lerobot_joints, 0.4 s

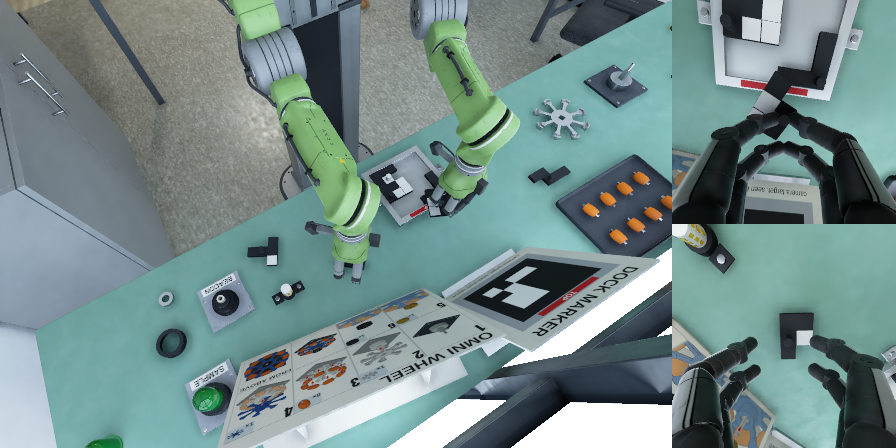R joints 3 -5 44 52 145 110 2, 504 -217 853, 0 0 -100, -76 65 0, 58, tips 18 -37 147, 18 37 147, -18 37 147, -18 -37 147. L joints -21 11 17 70 40 -120 -20, 506 36 873, 1 0 -100, -15 99 0, 7, tips 18 11 146, 18 -12 146, -18 -6 143, -18 6 143. Torso joints 830. Base. Camera 741 -349 1589, -40 17 -90, 48 88 -5
{"right_j1.pos": 2.7, "right_j2.pos": -5.5, "right_j3.pos": 43.6, "right_j4.pos": 52.4, "right_j5.pos": 144.6, "right_j6.pos": 110.0, "right_j7.pos": 2.5, "right_grip.pos": 46, "right_thumb_x.pos": 18.3, "right_thumb_y.pos": -36.9, "right_thumb_z.pos": 146.7, "right_index_x.pos": 18.4, "right_index_y.pos": 36.9, "right_index_z.pos": 146.9, "right_middle_x.pos": -18.4, "right_middle_y.pos": 36.6, "right_middle_z.pos": 146.5, "right_ring_x.pos": -18.4, "right_ring_y.pos": -36.9, "right_ring_z.pos": 146.6, "left_j1.pos": -20.9, "left_j2.pos": 10.9, "left_j3.pos": 17.2, "left_j4.pos": 69.7, "left_j5.pos": 40.5, "left_j6.pos": -119.8, "left_j7.pos": -19.8, "left_grip.pos": 6, "left_thumb_x.pos": 18.4, "left_thumb_y.pos": 11.4, "left_thumb_z.pos": 146.4, "left_index_x.pos": 18.4, "left_index_y.pos": -12.0, "left_index_z.pos": 146.3, "left_middle_x.pos": -18.4, "left_middle_y.pos": -5.7, "left_middle_z.pos": 143.4, "left_ring_x.pos": -18.4, "left_ring_y.pos": 6.0, "left_ring_z.pos": 143.4, "t1.pos": 829.6, "forward.pos": 0.0, "left.pos": 0.0, "turn_left.pos": 0.0}

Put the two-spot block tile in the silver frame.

{"right_j1.pos": 2.7, "right_j2.pos": -5.5, "right_j3.pos": 43.6, "right_j4.pos": 52.4, "right_j5.pos": 144.6, "right_j6.pos": 110.0, "right_j7.pos": 2.5, "right_grip.pos": 46, "right_thumb_x.pos": 18.3, "right_thumb_y.pos": -36.4, "right_thumb_z.pos": 146.7, "right_index_x.pos": 18.4, "right_index_y.pos": 36.7, "right_index_z.pos": 146.7, "right_middle_x.pos": -18.4, "right_middle_y.pos": 36.7, "right_middle_z.pos": 146.4, "right_ring_x.pos": -18.4, "right_ring_y.pos": -37.1, "right_ring_z.pos": 147.0, "left_j1.pos": -23.8, "left_j2.pos": -5.5, "left_j3.pos": 28.3, "left_j4.pos": 78.3, "left_j5.pos": 43.6, "left_j6.pos": -125.4, "left_j7.pos": 31.2, "left_grip.pos": 0, "left_thumb_x.pos": 18.4, "left_thumb_y.pos": -0.5, "left_thumb_z.pos": 140.6, "left_index_x.pos": 18.4, "left_index_y.pos": 6.1, "left_index_z.pos": 137.8, "left_middle_x.pos": -18.4, "left_middle_y.pos": 3.3, "left_middle_z.pos": 139.0, "left_ring_x.pos": -18.4, "left_ring_y.pos": -3.9, "left_ring_z.pos": 139.0, "t1.pos": 829.5, "forward.pos": 0.0, "left.pos": 0.0, "turn_left.pos": 0.0}
